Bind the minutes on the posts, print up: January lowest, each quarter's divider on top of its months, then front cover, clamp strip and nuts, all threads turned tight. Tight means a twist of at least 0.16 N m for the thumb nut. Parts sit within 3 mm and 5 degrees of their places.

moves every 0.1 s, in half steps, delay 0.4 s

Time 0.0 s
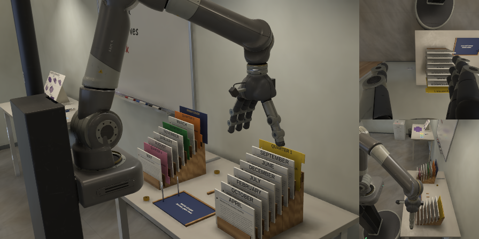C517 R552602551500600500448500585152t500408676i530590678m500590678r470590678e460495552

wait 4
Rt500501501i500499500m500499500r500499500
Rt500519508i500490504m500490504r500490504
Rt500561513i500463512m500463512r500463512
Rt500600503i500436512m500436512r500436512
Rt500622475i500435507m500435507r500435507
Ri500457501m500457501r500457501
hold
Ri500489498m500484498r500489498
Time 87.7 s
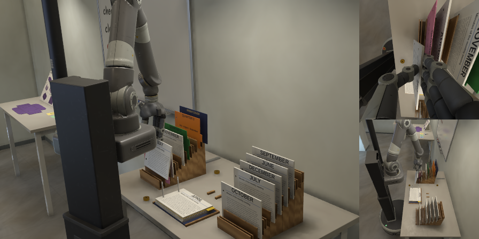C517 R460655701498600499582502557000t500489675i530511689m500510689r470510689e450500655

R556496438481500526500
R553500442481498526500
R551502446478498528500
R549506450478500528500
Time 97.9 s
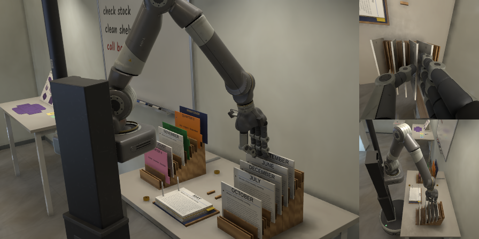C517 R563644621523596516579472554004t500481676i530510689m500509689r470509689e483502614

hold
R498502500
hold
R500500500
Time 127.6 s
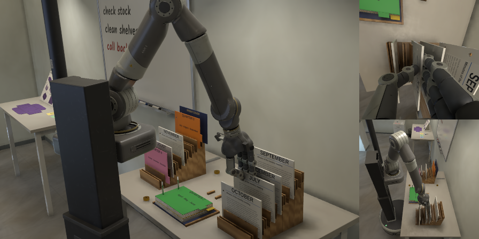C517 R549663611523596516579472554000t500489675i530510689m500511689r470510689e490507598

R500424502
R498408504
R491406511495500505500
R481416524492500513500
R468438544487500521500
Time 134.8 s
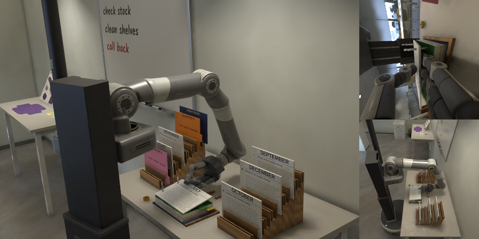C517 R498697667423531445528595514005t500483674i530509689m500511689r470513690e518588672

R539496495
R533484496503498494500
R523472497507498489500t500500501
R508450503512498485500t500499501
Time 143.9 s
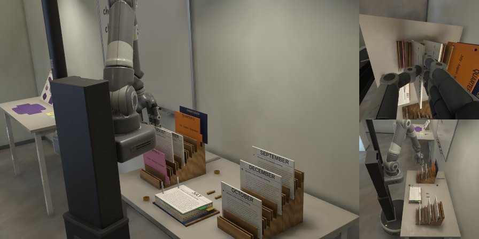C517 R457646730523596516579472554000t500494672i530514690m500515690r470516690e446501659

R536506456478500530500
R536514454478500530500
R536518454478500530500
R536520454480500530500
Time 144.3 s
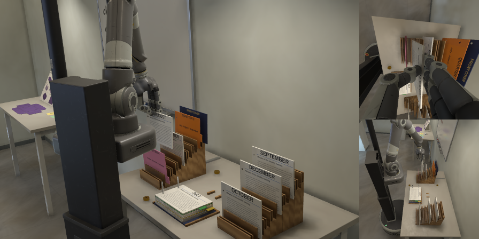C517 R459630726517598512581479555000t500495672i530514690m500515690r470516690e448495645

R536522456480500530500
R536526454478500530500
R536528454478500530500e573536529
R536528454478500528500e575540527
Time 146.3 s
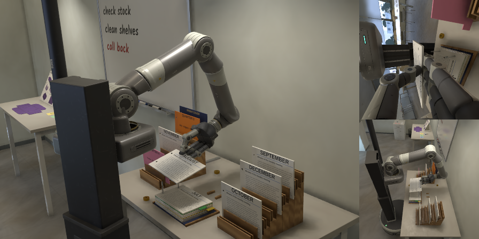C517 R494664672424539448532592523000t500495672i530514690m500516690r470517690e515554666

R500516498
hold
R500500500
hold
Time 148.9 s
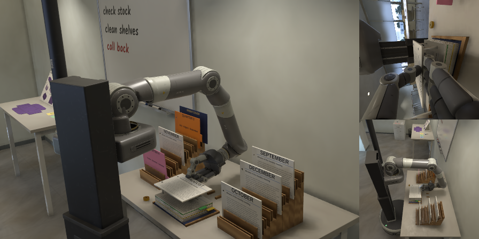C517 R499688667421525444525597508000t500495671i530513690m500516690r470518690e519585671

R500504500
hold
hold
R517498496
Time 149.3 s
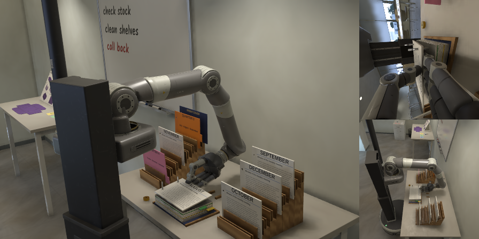C517 R498694667423533445531594513000t500495671i530513690m500516690r470518690e519585670

R533498494
R547500494
R553500492
R551498492500500498500
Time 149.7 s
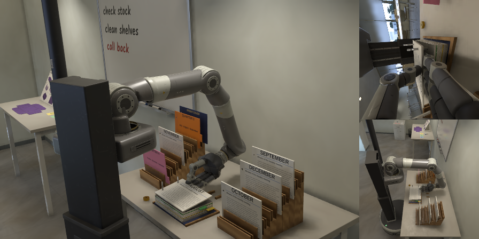C517 R499694667423533445531594513000t500495671i530513690m500516690r470518690e520585670

R541494493
R531482496505500493500t500507496
R523466497510500487500e508436483
R518446498512498481500e505402476
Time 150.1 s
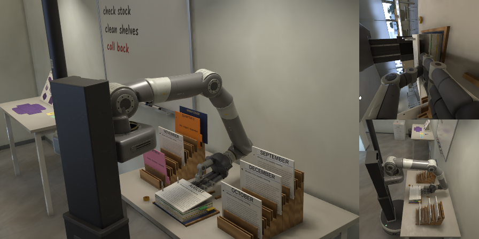C517 R507694666423533445531594513000t500500669i530510689m500515690r470515690e521588669

R517432496517498476500
R518424498519498474500
R521420496519498474500
R523418497519498474500
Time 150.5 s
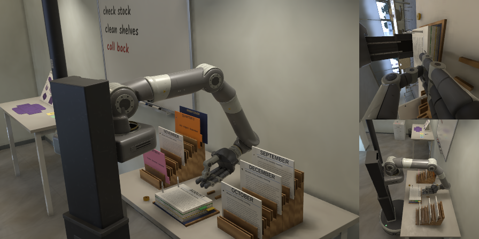C517 R515689665426541447538591518000t500501669i530508689m500515690r470512689e522582666

R523420497522498472500
R523422495522500472500
R523422493519500474500
R528428487519498474500
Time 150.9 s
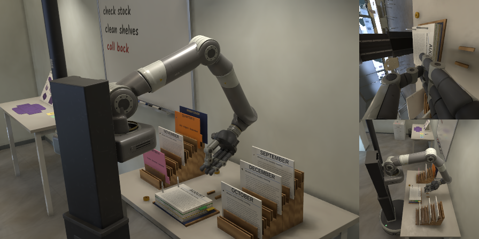C517 R519672664437563454555578531000t500501669i530508689m500515690r470512689e519553659

R532434482520498472500
R537440474520498472500
R540446469519498474500
R545452463519500474500
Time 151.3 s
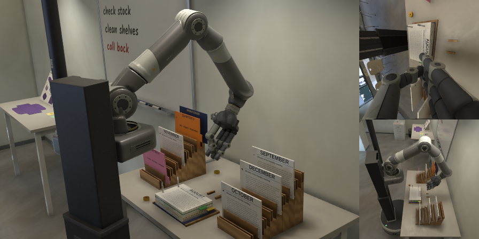C517 R524657663451579464568561541000t500501669i530508689m500515690r470512689e508528649

R550458456522500472500
R552466450520498472500
R555472446519498474500
R557478443519498474500
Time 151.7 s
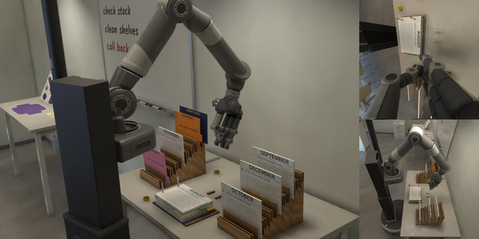C517 R534643657472594478579535551000t500501669i530508689m500515690r470512689e494511637

R560482439519498474500
R560486437519498474500
R560488437519498474500
R557492443517500476500
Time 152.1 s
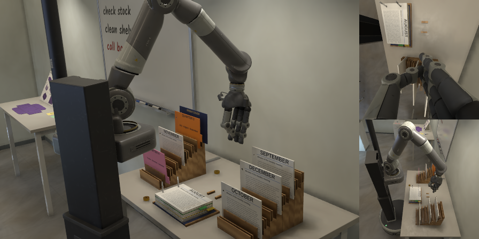C517 R545637648490599491583513555000t500501669i530508689m500515690r470512689e483502626

R551498448515500478500
R537506462512500483500
R521512476507500489500
R509510491
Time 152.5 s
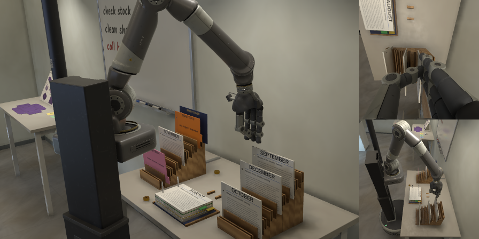C517 R560633633512599508582486556000t500501669i530508689m500515690r470512689e479499617

R502502498
hold
hold
R500500500t500489505
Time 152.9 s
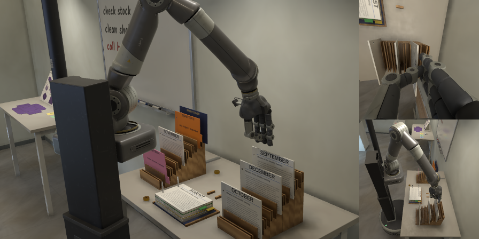C517 R567634626523596515579473554000t500501669i530508689m500515690r470512689e480500610

hold
Rt500489505
Rt500490504
Rt500491503
Rt500492502
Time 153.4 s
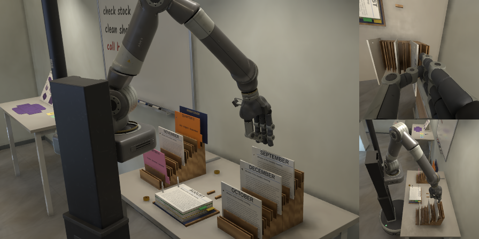C517 R568634626523596515579473554000t500499670i530508689m500515690r470512689e480500609

hold
hold
hold
hold
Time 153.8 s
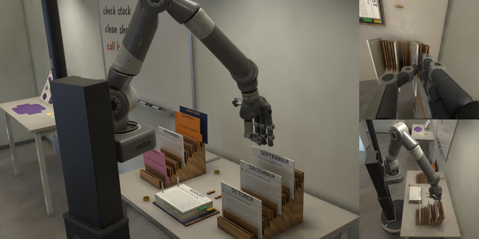C517 R568634626523596515579473554000t500487675i530508689m500509689r470512689e480500609

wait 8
R504512499502504500500
R510526499502508500500
R510532497502508500500
R506532499500506500500e521514491
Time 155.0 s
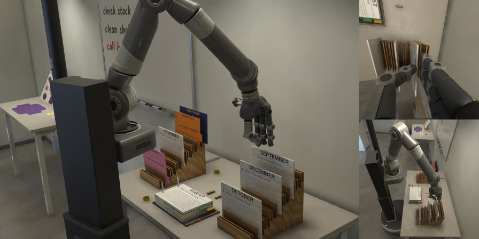C517 R568634626523596515579473554003t500482676i530508689m500508689r470512689e480500609

R500530500e519514490
R498530500500498500500e519512492
R496528498500492500500
R495524495500488500500
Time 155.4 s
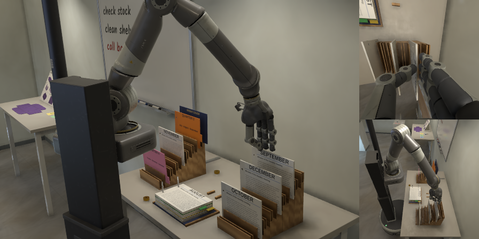C517 R570640625523596515582472550003t500482676i530508689m500508689r470512689e484502609

R496514498
hold
hold
R498500500
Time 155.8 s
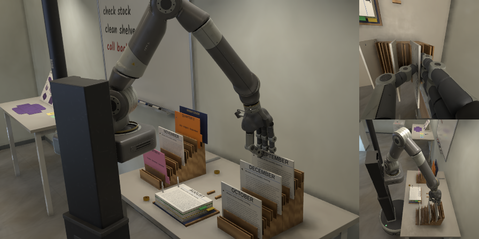C517 R569646625523596515581473553003t500482676i530508689m500508689r470512689e488505606

Rt500514496
hold
Rt500512496
Rt500515494
Rt500515493
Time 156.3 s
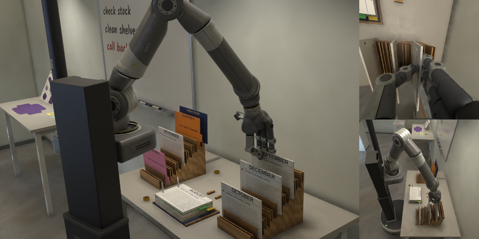C517 R569648625522596516579473554004t500482676i530509689m500509689r470512689e490506605

Ri500496499m500496499
Rt500512494i500494499m500494499
R500498500500498498500
hold
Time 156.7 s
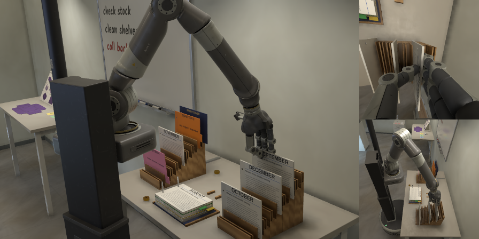C517 R568648625522596516580473554000t500490675i530512689m500512690r470512689e490506605

hold
hold
R500478500
R500454500
R498428500
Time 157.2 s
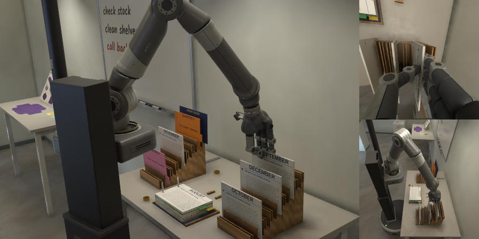C517 R568648625522596516579472554000t500491674i530513690m500513690r470512689e489506605

R500410500
R502400498
R496402501500500502500
R476426517493500511500
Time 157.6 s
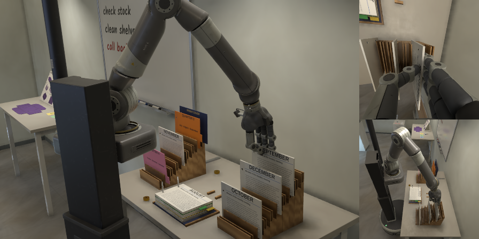C517 R568643625522596516579472554000t500491674i530513690m500513690r470512689e486504606

R455456535485500520500
R446484548483500526500
R442502549480500528500
R440512547480500528500
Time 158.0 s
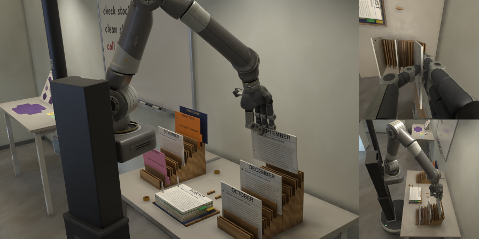C517 R568622625523596516579472554000t500491674i530511689m500513690r470515690e473497609

R440516547480500528500
R440520549480500528500
R440524547480500528500
R442526545480500528500
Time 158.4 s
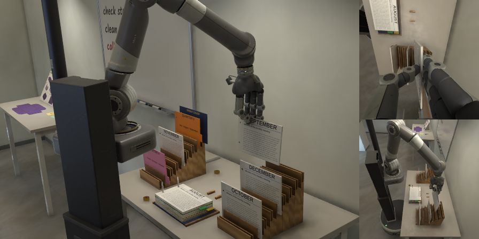C517 R557617634506600504582493557000t500491674i530511689m500513690r470515690e470496615

R444528544480500528500
R445534540480500528500
R447538538482500528500
R449540534482500528500e565542532
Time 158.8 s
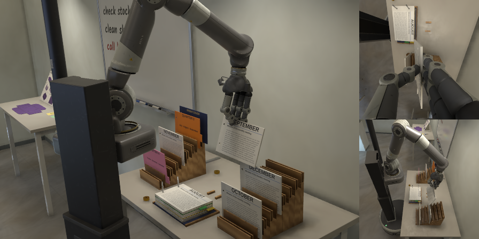C517 R543621644485598490581518556000t500491674i530511689m500513690r470515690e476498621

R452544530480500528500
R452550528480500528500
R454554527480500528500
R455556523480500528500
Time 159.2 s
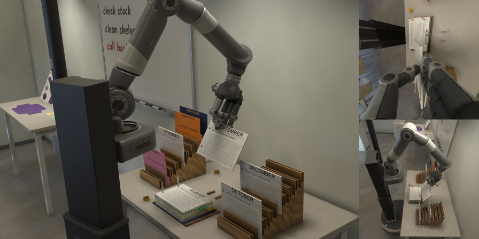C517 R531627651467592478576540552000t500491674i530511689m500513690r470516690e488505628

R457560519483500526500
R460564517483500526500
R462566513481500526500
R464570514481500526500
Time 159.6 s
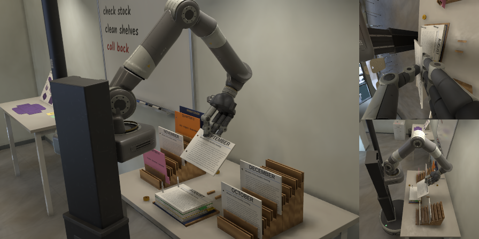C517 R519639659447576463563565543000t500491674i530511689m500513690r470516690e502517637

R462572513483500526500
R462574512483500526500
R465578510483500524500e530618536
R471576509485500520500
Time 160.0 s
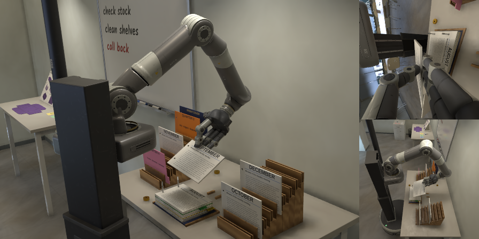C517 R510652662433558453548582533000t500491674i530511689m500513690r470516690e514535648

R477568507490500515500
R485552504495500509500
R492534501
R498516500
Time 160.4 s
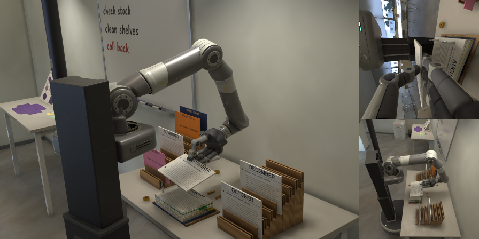C517 R501669665423536447530593521000t500491674i530511689m500514690r470516690e522561658

hold
R500500500
hold
hold
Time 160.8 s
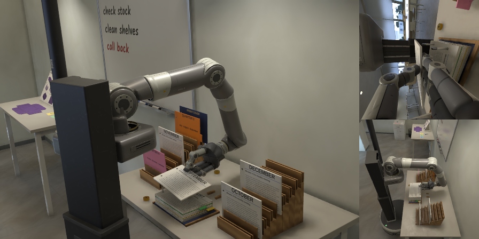C517 R498680666421527445522596516000t500491674i530511689m500514690r470517690e524577663

R500504502492500501500
R500508504488498503500
R500510504486498502500
R500510502486498502500
R498514500488498503500
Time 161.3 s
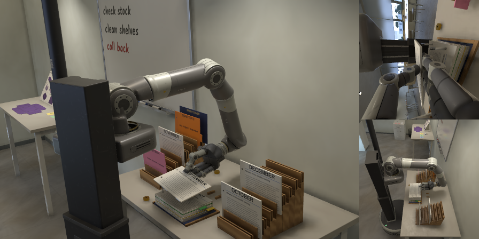C517 R498681666421527445522596516000t500491674i530511689m500514690r470517690e524577663

R500516502488498503500
R500516502
R500516500
R502512500
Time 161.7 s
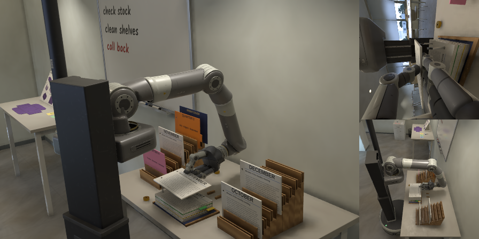C517 R498683667421520442520598507000t500491674i530511689m500514690r470517690e522584667

R504508502
R504506502
R500506498
hold
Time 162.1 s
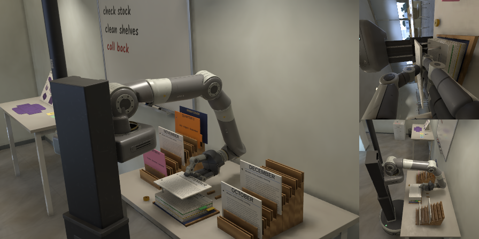C517 R498686667421516440519598502000t500491674i530511689m500514690r470517690e521590669

hold
hold
R498510500502500496500
R498520500505500491500
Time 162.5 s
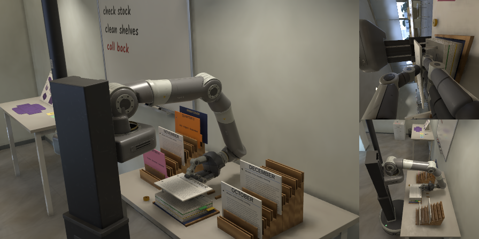C517 R498688667422516440519598502000t500492674i530510689m500514690r470517690e520592669

R498522500507500489500
R498520500507500491500
R498510500505500495500
R500502500
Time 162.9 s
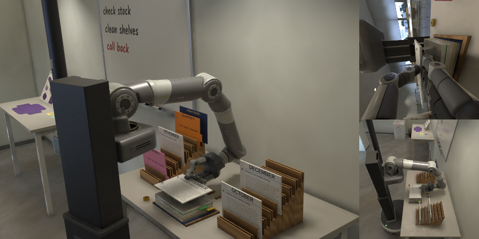C517 R498690667422519440521598503000t500492674i530510689m500514690r470517690e520592669

hold
R500500500
R502500500
R516500498t500507496m500495499
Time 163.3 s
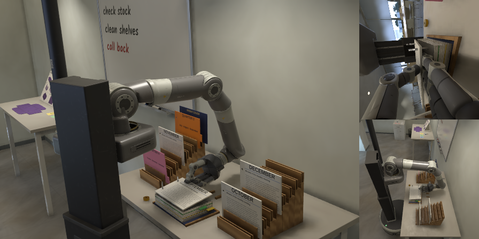C517 R498694667423526441527596507000t500492674i530510689m500514690r470517690e521590668

R533500496
R545498495
R549498494t500507497
R549498494
R541494495
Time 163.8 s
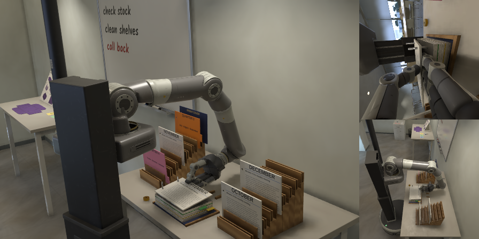C517 R499694667423526442527596507000t500492674i530510689m500514690r470517690e521591668

R529474495502498496500
R521450496505498493500
R512426503510500487500e511400479
R505412511512500483500
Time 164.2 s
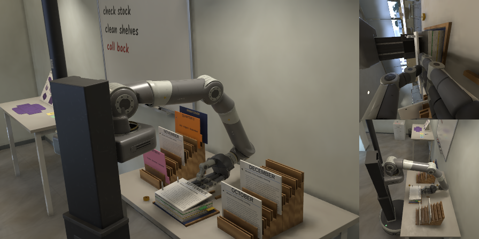C517 R510693666423526442527596507000t500495672i530507689m500512690r470513689e522594667

R499406524514498482500
R493408537517498480500
R490412545519498478500
R490416545517500478500
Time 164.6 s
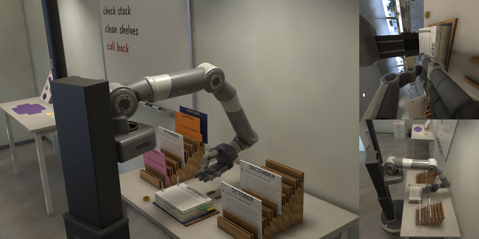C517 R514681666426535443534593513000t500495672i530507688m500512690r470512689e523581664

R490420547517500478500
R490422551519498478500e455408476
R488422551519498478500
R488426551519500478500
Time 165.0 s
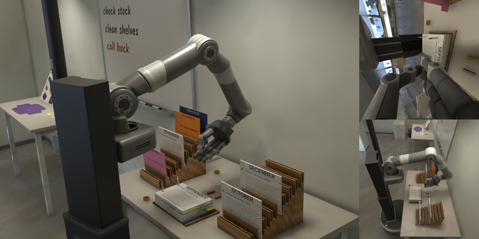C517 R512662674434554448549584525000t500495672i530506688m500512690r470512689e518553661

R487430555519500478500
R485436559519500476500
R483442560519500476500
R480448562519498476500
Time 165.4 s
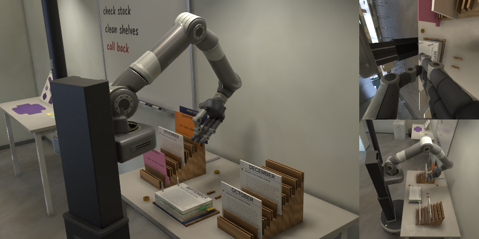C517 R511647684444570455560571536000t500495672i530506688m500512690r470512689e507531656

R480456566519498474500
R478462568519500474500
R475470570521500474500
R475480572521498474500
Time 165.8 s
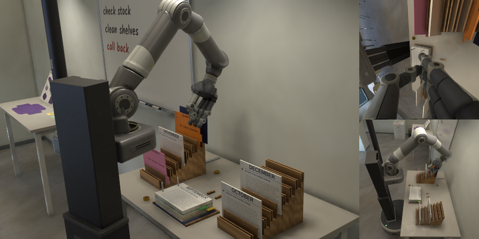C517 R507631699461586468573550546000t500495672i530506688m500512690r470512689e494516652

R475488573521498474500
R472496577521500476500
R472504579521500474500
R472510577519498474500
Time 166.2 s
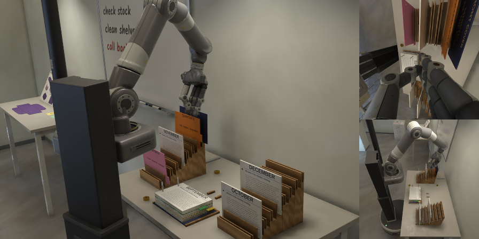C517 R502624715480596481581527553000t500495672i530506688m500512690r470512689e481508651

R470512577519498474500
R470514577521498474500
R473516571521498476500e479504526
R476520562519498480500
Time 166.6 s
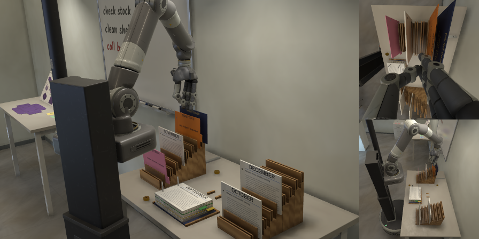C517 R498623730496600494583506555000t500495672i530506688m500512690r470512689e473505653

R484522544512498485500
R491520525507500491500
R497512510505500495500
hold
